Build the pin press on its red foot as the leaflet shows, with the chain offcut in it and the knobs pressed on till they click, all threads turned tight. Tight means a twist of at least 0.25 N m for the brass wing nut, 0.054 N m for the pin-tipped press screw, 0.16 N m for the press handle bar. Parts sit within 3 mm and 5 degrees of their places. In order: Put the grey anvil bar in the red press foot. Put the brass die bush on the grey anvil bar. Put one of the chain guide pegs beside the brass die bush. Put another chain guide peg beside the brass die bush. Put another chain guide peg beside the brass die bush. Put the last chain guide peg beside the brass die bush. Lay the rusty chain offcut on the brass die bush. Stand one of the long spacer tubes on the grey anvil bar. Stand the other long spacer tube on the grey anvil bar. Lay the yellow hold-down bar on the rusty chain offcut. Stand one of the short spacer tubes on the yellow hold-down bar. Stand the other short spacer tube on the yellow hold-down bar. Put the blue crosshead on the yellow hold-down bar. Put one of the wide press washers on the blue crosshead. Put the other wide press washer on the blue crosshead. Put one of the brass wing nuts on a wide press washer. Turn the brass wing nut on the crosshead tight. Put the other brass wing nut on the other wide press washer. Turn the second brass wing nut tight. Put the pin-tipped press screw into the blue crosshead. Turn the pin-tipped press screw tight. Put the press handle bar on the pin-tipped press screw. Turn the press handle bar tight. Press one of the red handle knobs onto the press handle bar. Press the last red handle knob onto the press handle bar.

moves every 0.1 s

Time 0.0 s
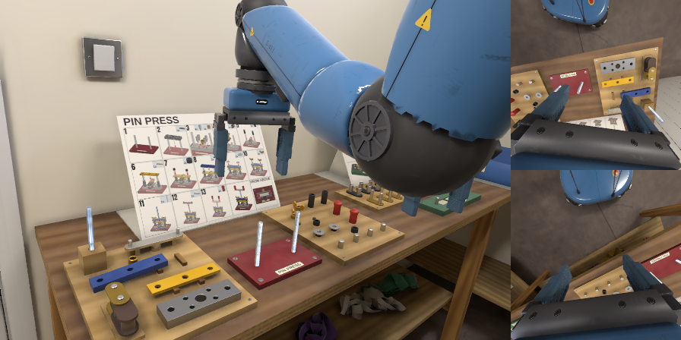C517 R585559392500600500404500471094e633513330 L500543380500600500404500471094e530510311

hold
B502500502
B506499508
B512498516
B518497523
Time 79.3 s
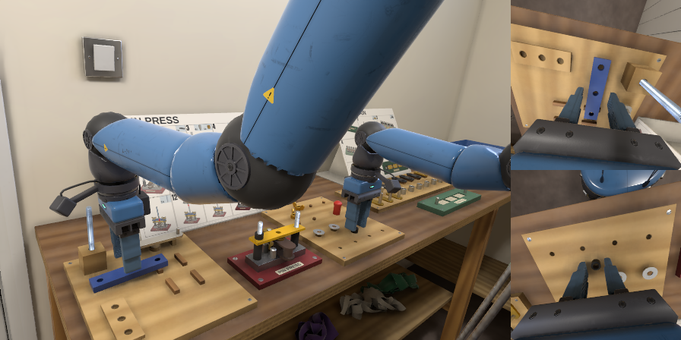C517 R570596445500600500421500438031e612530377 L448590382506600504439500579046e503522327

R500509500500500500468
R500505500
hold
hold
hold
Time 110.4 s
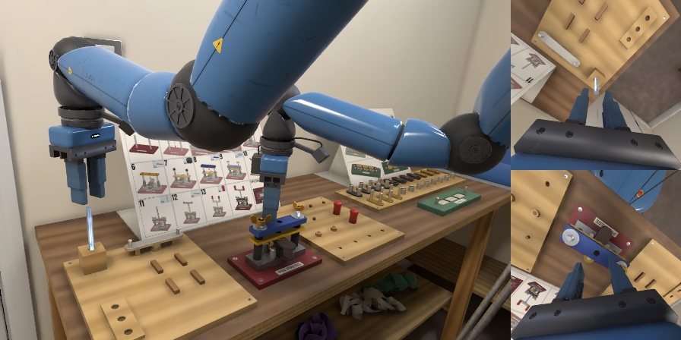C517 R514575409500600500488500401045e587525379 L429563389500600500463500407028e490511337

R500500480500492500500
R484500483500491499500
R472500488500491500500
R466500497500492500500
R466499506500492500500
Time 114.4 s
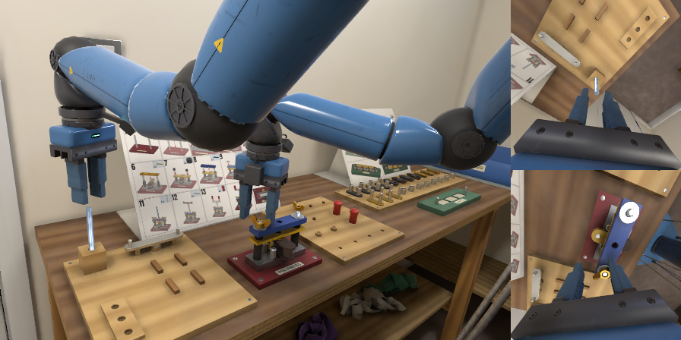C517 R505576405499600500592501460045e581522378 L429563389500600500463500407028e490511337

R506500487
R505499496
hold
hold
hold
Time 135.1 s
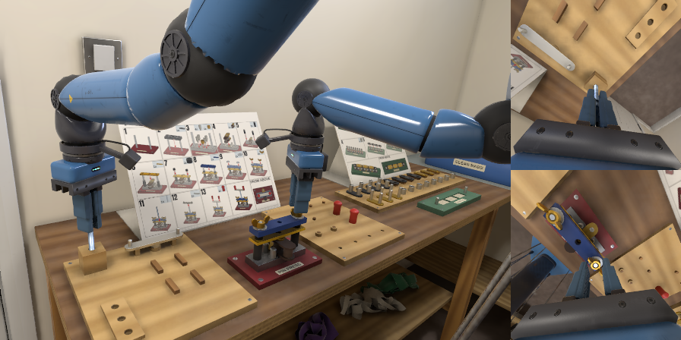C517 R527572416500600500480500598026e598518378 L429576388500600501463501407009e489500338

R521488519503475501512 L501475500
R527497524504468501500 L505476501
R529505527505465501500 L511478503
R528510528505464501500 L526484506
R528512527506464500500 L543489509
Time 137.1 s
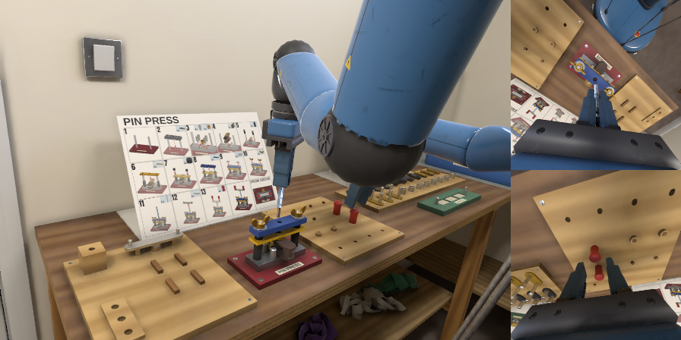C517 R572585460485597521418500442038e614521376 L517558408500600500463500407009e529516331

hold
L500500500
hold
hold
hold
L500505500
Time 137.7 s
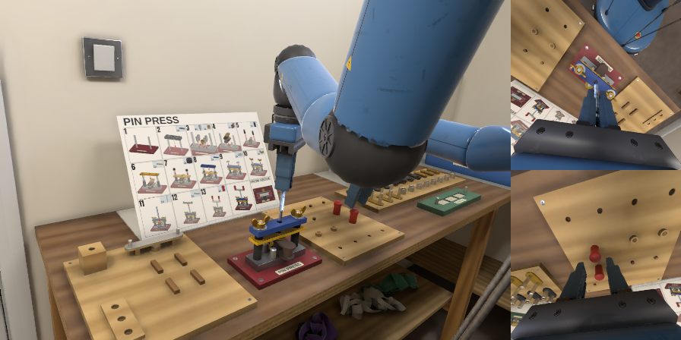C517 R572585460485597521418500442038e614521376 L517559408500600500463500407009e529516331

L499510501
L500512500
L500511500
L500509500
L500507500
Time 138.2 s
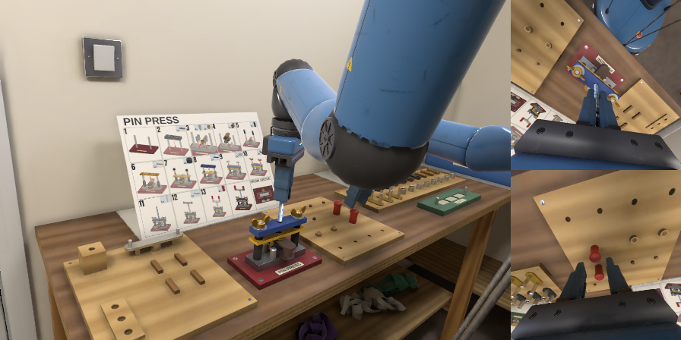C517 R572585460485597521418500442038e614521376 L517565408500600500463500407009e529516330

hold
hold
L500501500500524500500
L500501500500548500500
L500501500500556500500
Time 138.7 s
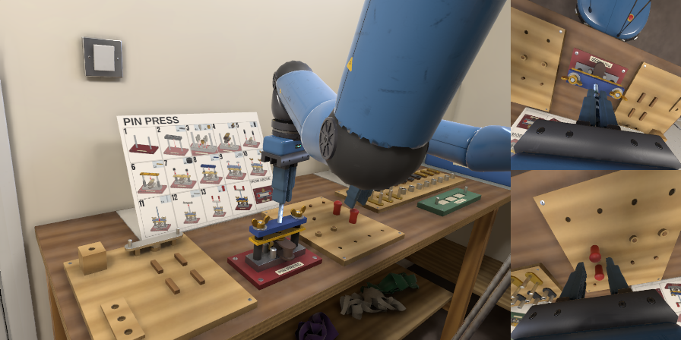C517 R572585460485597521418500442038e614521376 L517565408500600500425500433009e529516330

L500501499500557500500
L500501499500557500500
L500501499500552500510
L500500499500532500507
L500500499500511500500
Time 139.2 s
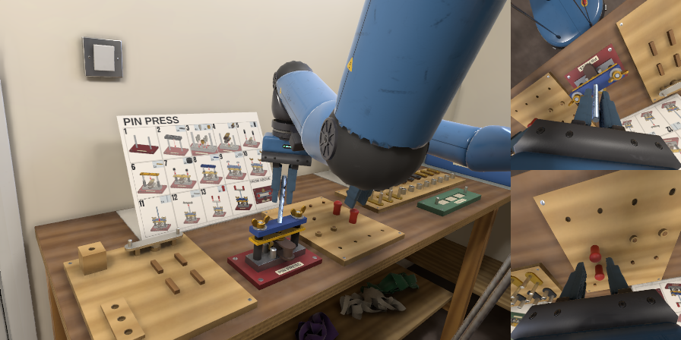C517 R572585460485597521418500442038e614521376 L517566408500600500401500511019e529516330

hold
hold
hold
hold
hold
L497499506
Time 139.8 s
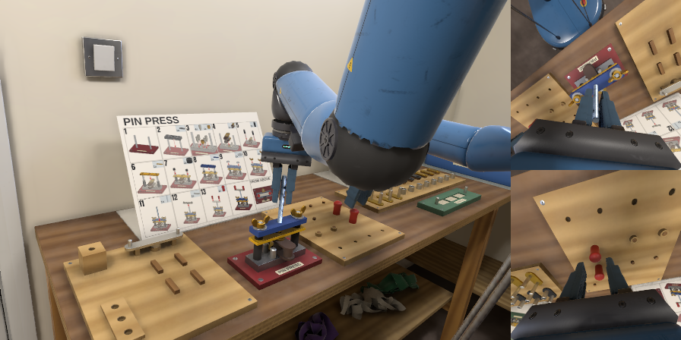C517 R572585460485597521418500442038e614521376 L517566408500600500401500511016e529516330

L494499510
L494500503
L495500494
L494500488
R498500500 L495501485
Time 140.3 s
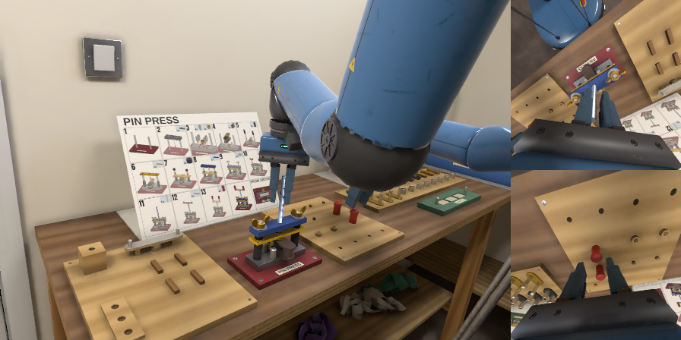C517 R572585460485597521418500442038e614521376 L516565407500600500401500511017e529516329

L502501488
L509501492
L509500502
L507500511
L507500517
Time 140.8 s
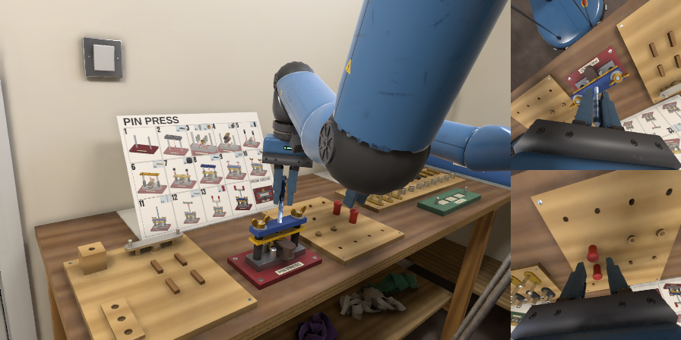C517 R571585460486597521418501442038e614521376 L518566408500600500401500510016e529517329

L505500517
L497499512
L490499506
L490499496
L493500487
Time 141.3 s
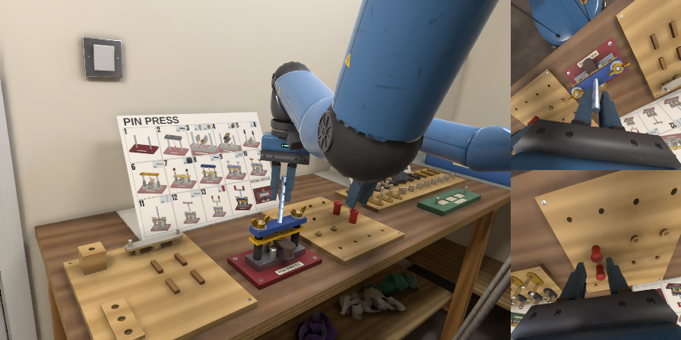C517 R573585461485597521418500442038e614521376 L517566411500600500401500511017e529515333

L493500481
L494500481
L502500487
L508500493
L509500504
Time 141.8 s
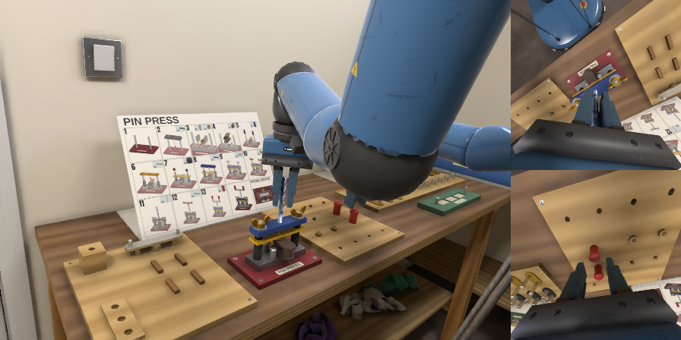C517 R571585460485597521418500442038e614521376 L517566405500600500401500511017e529517326

L506501513
L507500518
L505500517
L497500512
L491499506
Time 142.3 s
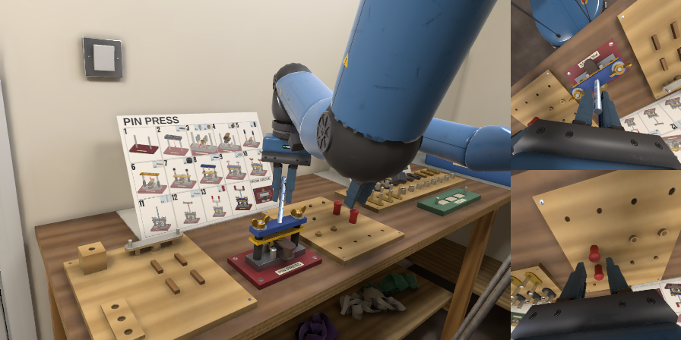C517 R572585460485597521418500442038e614521376 L517566412500600500401500511016e529515333

L491499495
L493499486
L492500480
L494500481
L502501487
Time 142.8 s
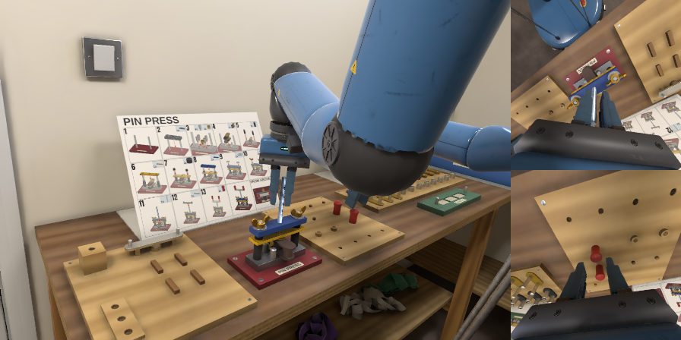C517 R572585460485597521418500442038e614521376 L516566407500600501401500511018e529517328

L508501493
L509501504
L506500513
L506500518
L505500517
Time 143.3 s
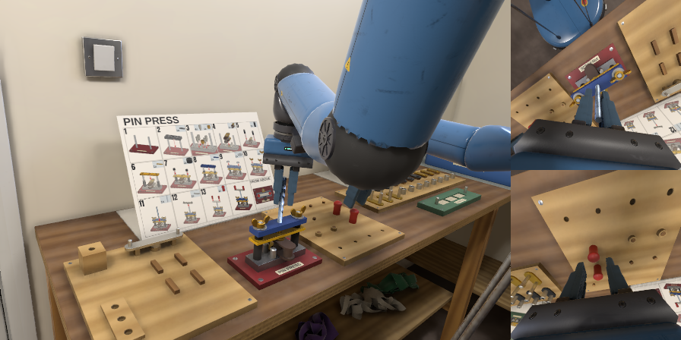C517 R571585460485597521418500442038e614521376 L518567409500600500401500510017e529516330

L497500512
L490499506
L491499496
L493500488
L492500482
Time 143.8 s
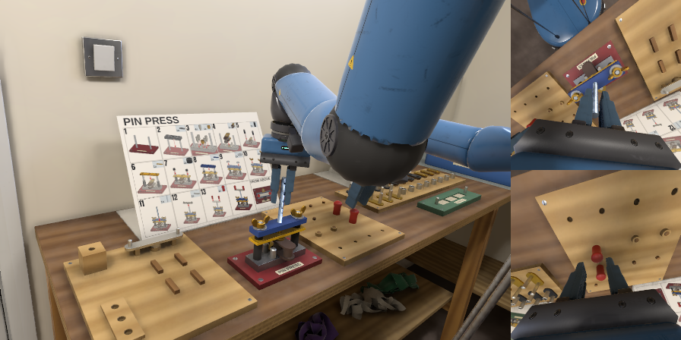C517 R573585461485597521418500442038e614521376 L516567409500600500401500511017e529516331

L494500482
L502500487
L509500493
L509500503
L506500512
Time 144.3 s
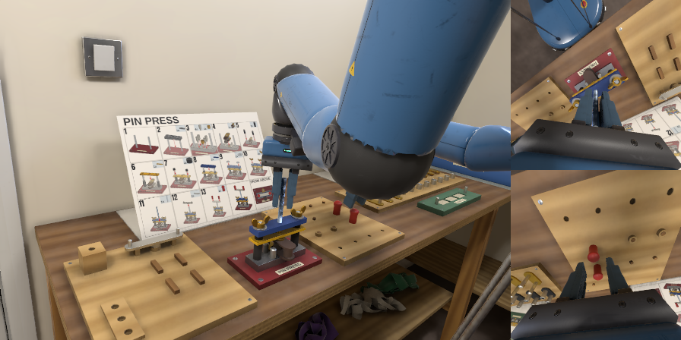C517 R571585460485597521418501442038e614521376 L517567406500600500401500510017e529517327

L506500517
L505500516
L500500505
L496500494
L496500492
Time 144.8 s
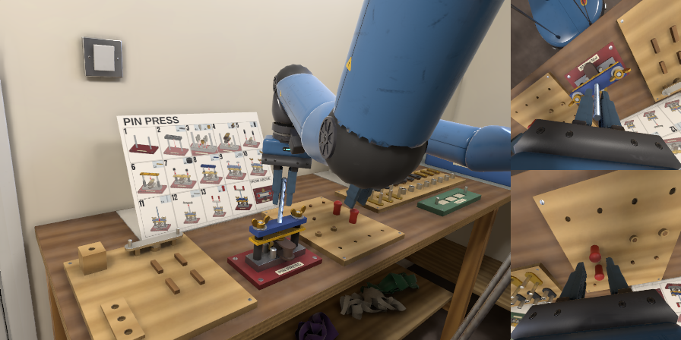C517 R572585460485597521418500442038e614521376 L517567409500600500401500511016e529516330

hold
hold
hold
hold
hold
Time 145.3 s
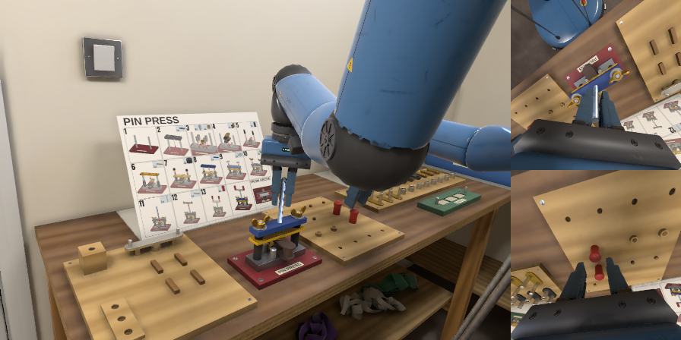C517 R572585460485597521418500442038e614521376 L517567408500600500401500511016e529516330

hold
L499500500
hold
hold
hold
L497500506
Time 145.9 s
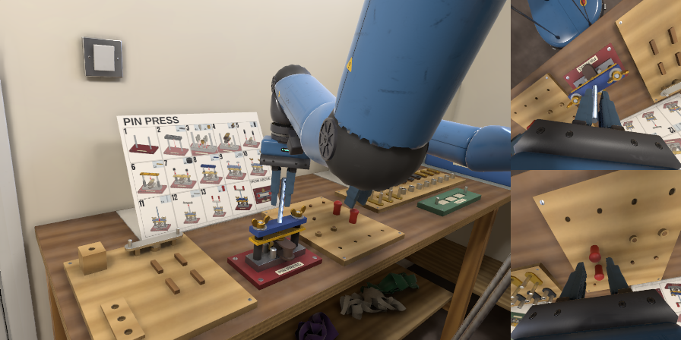C517 R572585460485597521418500442038e614521376 L516567409500600500401500511016e529516330

L495500510
L495499503
L494499495
L493500488
L495501485
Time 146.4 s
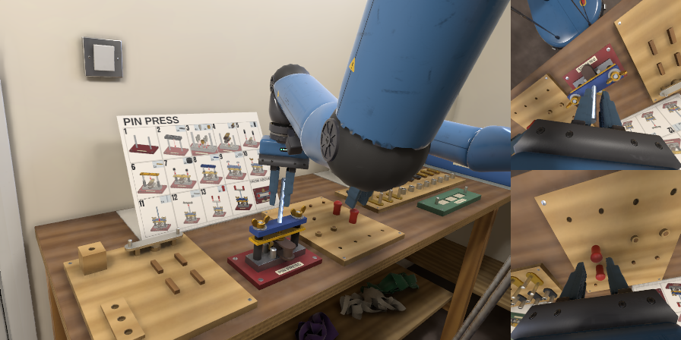C517 R572585460485597521418500442038e614521376 L516567407500600500401500511017e529516329

L502501488
L508501492
L508500502
L506500511
L506500517
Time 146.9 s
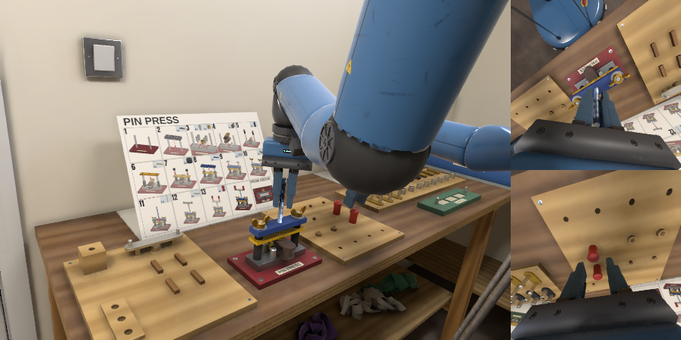C517 R571585460485597521418501442038e614521376 L518567408500600500401500511016e529517329

L504499517
L496499512
L490499506
L491500495
L493500486
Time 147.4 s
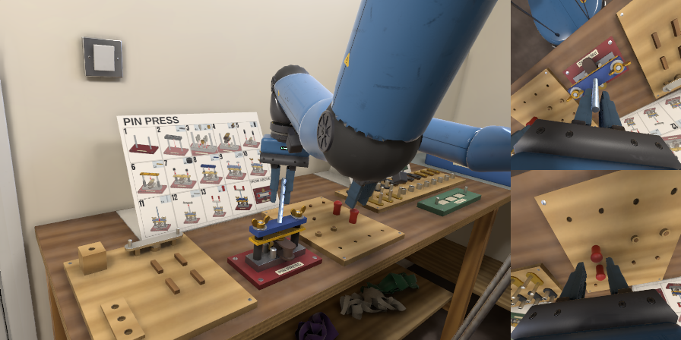C517 R573586461485597521418500442038e614521376 L517567412500600500401500511018e528515333

L493500479
L492500479
L501500486
L508500493
L508500504
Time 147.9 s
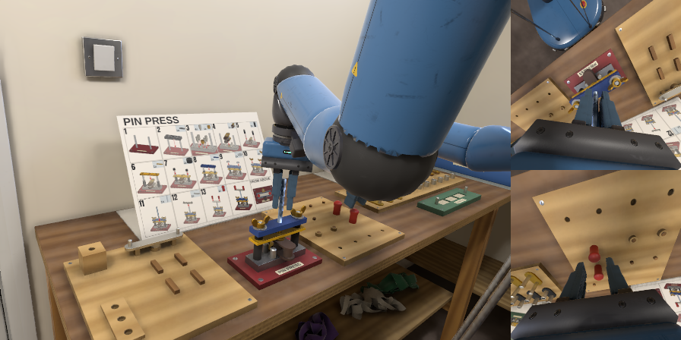C517 R572585460485597521418500442038e614521376 L517567405500600500401500511017e529517326

L506500513
L506500518
L504500516
L499500504
L496499493501501500483
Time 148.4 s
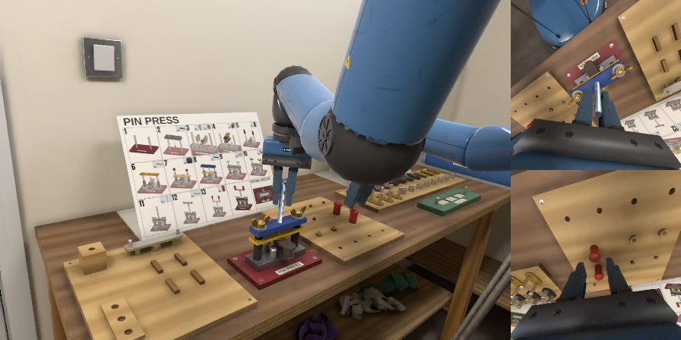C517 R572585460485597521418500442038e614521376 L518568411500600500401500511016e529516332

L496499491500500500500
hold
hold
hold
hold
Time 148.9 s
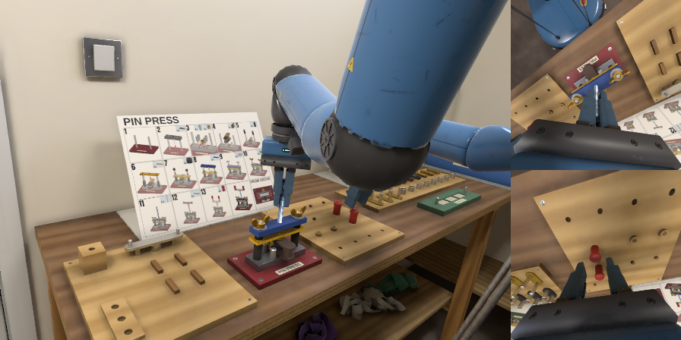C517 R572585460485597521418500442038e614521376 L517567408500600500401500511009e529516330

L499500500500504500500
L499500500500524500500
L499500500500546500500
L499500500500555500500
L499500500500556500500
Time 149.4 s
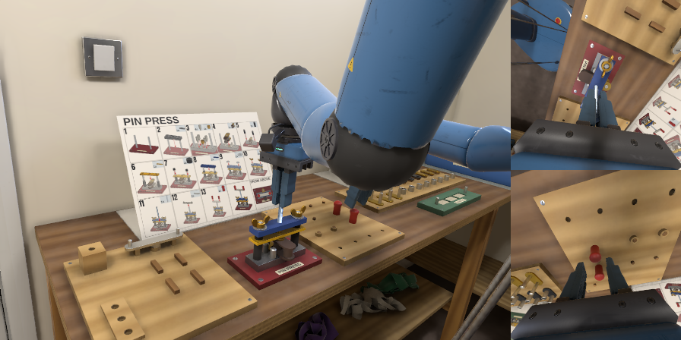C517 R572585460485597521418500442038e614521376 L517567408500600500430500572009e529516330

L499500500500557500500
L499500500500553500500
L499500500500532500500
L499500501500512500500
hold
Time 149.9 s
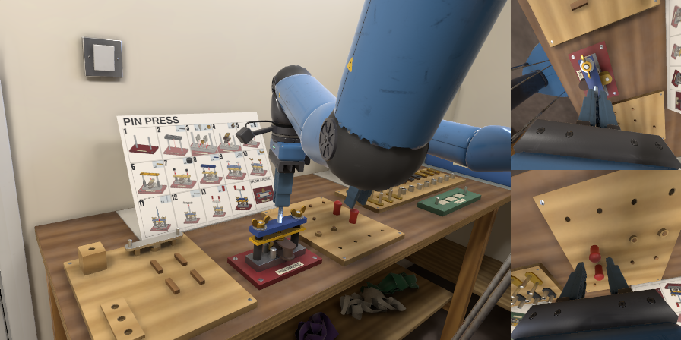C517 R572585460485597521418500442038e614521376 L517567408500600500485500599009e529516330

hold
L500500500500500500510
L500500500500500500509
hold
hold
hold
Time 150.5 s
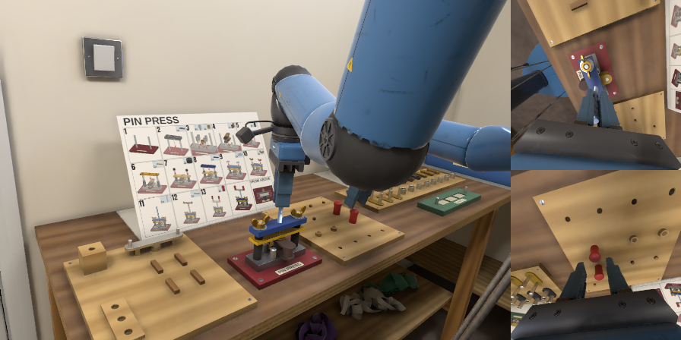C517 R572585460485597521418500442038e614521376 L517567408500600500485500599018e529516330

hold
L500498500
L500489500
L500479500
L500471500
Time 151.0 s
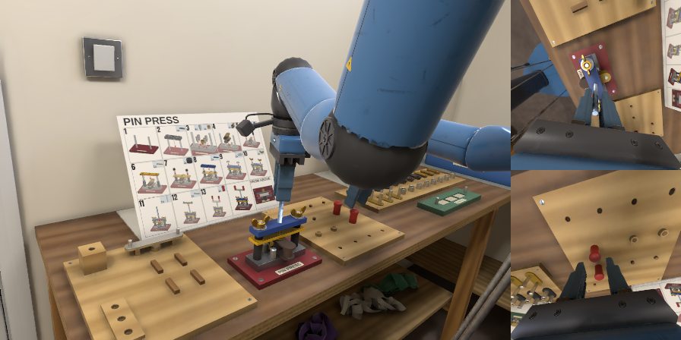C517 R572585460485597521418500442038e614521376 L517563408500600500485500599018e529516330

L499468500500499500500
L494472500500498500500
L485482500500497500520
L470501500499493500500
L456519501499490500500
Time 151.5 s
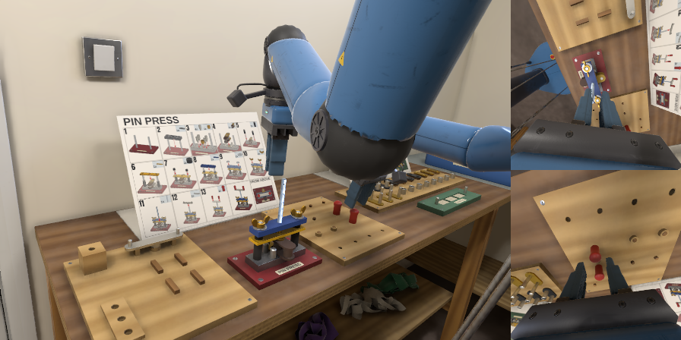C517 R572585460485597521418500442038e614521376 L512551409500600501481499598018e526515333

L449528501500489500500
L448531501500489500500
L448531501500489500500
L449531501501488501500
L449531501501488501500
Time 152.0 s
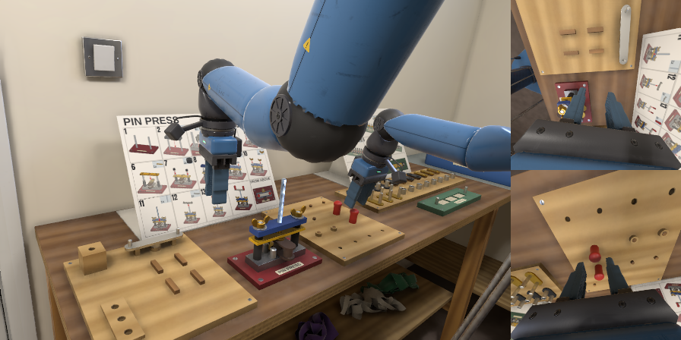C517 R572585460485597521418500442038e614521376 L481569409501600500458501591038e515511337

L449531501500489501500
L450529501500489501500
L454527501501490501500
L465521501501492501500
L476514501501494501500
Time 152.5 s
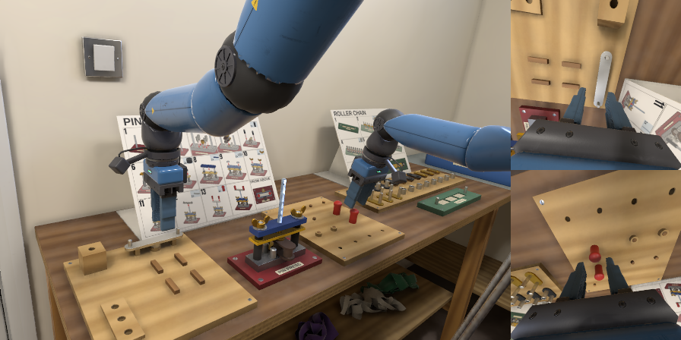C517 R572585460485597521418500442038e614521376 L455584409501600500441501581038e500500347

L488506500
L497501500
hold
hold
hold
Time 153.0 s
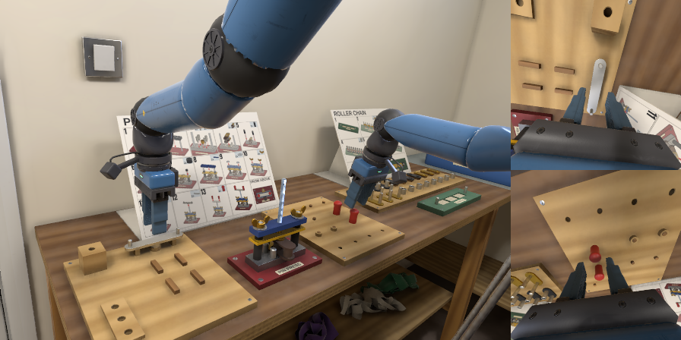C517 R572585460485597521418500442038e614521376 L452586409500600500439500579038e497498349

hold
R500499500 L500499500
Re500505500 Le501507498
Re500511499 Le503515496
Re500514499 Le504519495
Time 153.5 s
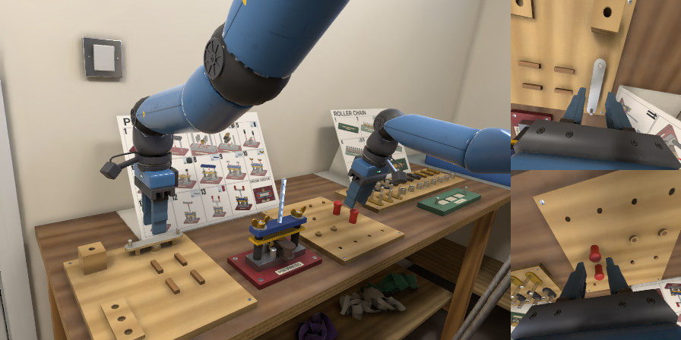C517 R572585460485597521418500442038e614523375 L452586409500600500439500579038e498501348

Re500513500 Le503517496
R500500500e500511500 L500500500e502513498
Re500506500 Le501507499
hold
hold
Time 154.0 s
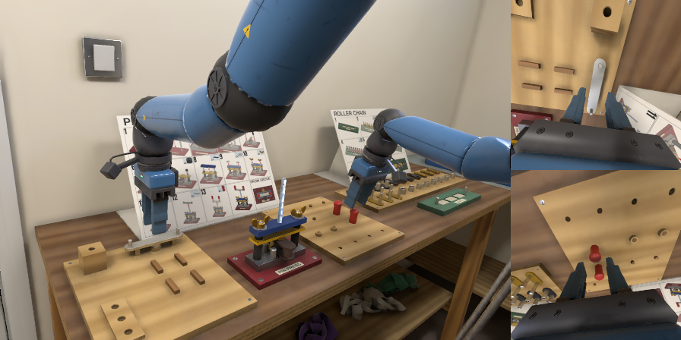C517 R572585460485597521418500442038e614527375 L452586409500600500439500579038e499507346

hold
L500501500
L500509499499499500500
L501516499
L501519499
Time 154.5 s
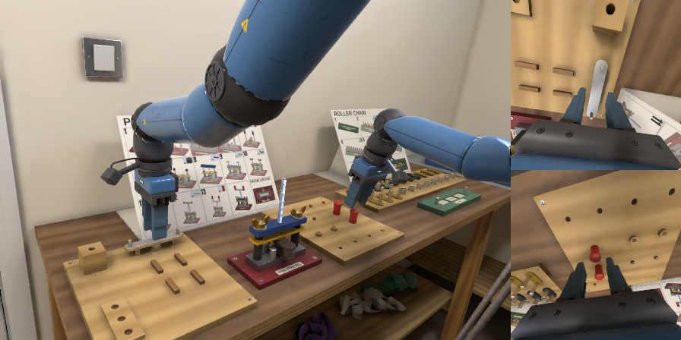C517 R572585460485597521418500442038e614527375 L453590408500600499439501579038e498505348

L500518500500500500462
L500511500
L500503500
hold
hold
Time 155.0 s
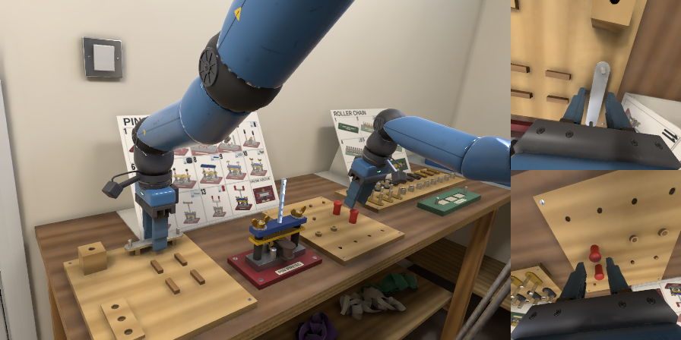C517 R572585460485597521418500442038e614527375 L453595408500600499439501579038e496502351

L500500500
hold
hold
hold
R500498500 L500497500
